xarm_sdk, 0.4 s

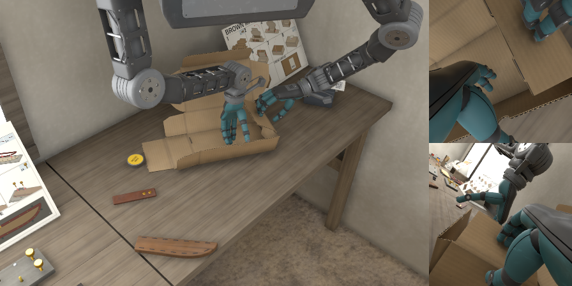R 192 -198 99, -3 55 -84, -4 84 55, 50, tips 15 15 124, 21 80 125, 4 80 125, -12 79 121. L 109 -78 82, -64 -10 -76, -74 -19 64, 96, tips 15 2 125, 24 -123 115, 5 -109 124, -12 -96 122. Base. Camera -913 240 966, 74 -17 -65, -21 -98 1
right.set_servo_cartesian([192.1, -198.0, 99.2, 146.9, -0.2, -177.0])
right.set_gripper_position(443)
right.move_thumb(15.1, 15.0, 124.2)
right.move_index(21.0, 80.0, 125.2)
right.move_middle(3.9, 79.9, 125.5)
right.move_ring(-12.2, 79.4, 121.3)
left.set_servo_cartesian([108.8, -77.5, 82.2, 139.9, 2.7, -77.8])
left.set_gripper_position(850)
left.move_thumb(14.9, 2.1, 124.6)
left.move_index(24.0, -123.5, 114.9)
left.move_middle(4.6, -109.1, 124.1)
left.move_ring(-12.4, -96.3, 121.7)
base.move(0.0, 0.0, 0.0)

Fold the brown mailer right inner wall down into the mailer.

right.set_servo_cartesian([191.6, -198.7, 98.4, 147.1, -0.2, -176.9])
right.set_gripper_position(441)
right.move_thumb(15.2, 14.7, 124.2)
right.move_index(21.0, 78.6, 125.2)
right.move_middle(3.9, 79.6, 125.6)
right.move_ring(-12.2, 79.2, 121.3)
left.set_servo_cartesian([122.0, -74.3, 150.7, 143.3, -1.4, -89.5])
left.set_gripper_position(831)
left.move_thumb(15.0, 6.8, 124.3)
left.move_index(20.8, -101.7, 125.3)
left.move_middle(4.4, -101.1, 125.4)
left.move_ring(-12.3, -102.1, 121.7)
base.move(-0.1, 0.1, 0.0)
